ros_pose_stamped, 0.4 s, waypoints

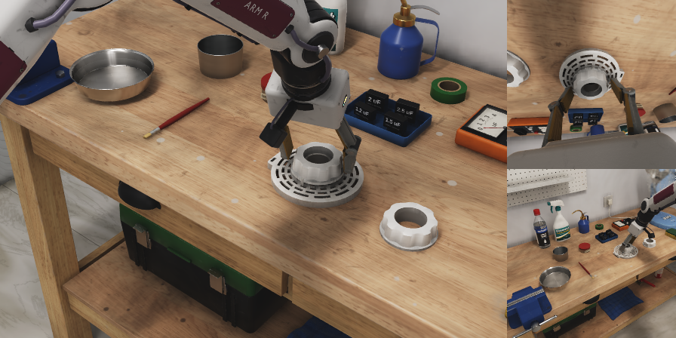R 737 -31 48, 38 12 -92, -30 95 0, 85. Camera -15 -525 685, 62 51 -60, 63 -78 0
pose: {position: {x: 0.7366, y: -0.0310, z: 0.0481}, orientation: {x: -0.148, y: 0.968, z: 0.031, w: 0.202}}
gripper: {position: 0.0850}

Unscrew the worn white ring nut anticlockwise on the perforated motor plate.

pose: {position: {x: 0.7363, y: -0.0290, z: 0.0487}, orientation: {x: 0.088, y: 0.975, z: -0.017, w: 0.204}}
